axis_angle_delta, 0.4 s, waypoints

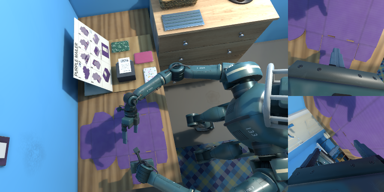R 647 -29 908, 18 76 -62, -45 -50 -74, 110. L 614 104 851, 10 -24 -96, -99 0 -11, 0. Base. Camera 546 102 1822, -1 -35 -94, -99 15 -5

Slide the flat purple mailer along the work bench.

right position: -0.2 -0.9 -2.6; rotation: -0.84 -0.24 0.48 35.8
left position: 0.0 0.0 0.0; rotation: -0.84 -0.50 0.21 0.1; gripper: 0.1
base: 0.0 0.0 0.0
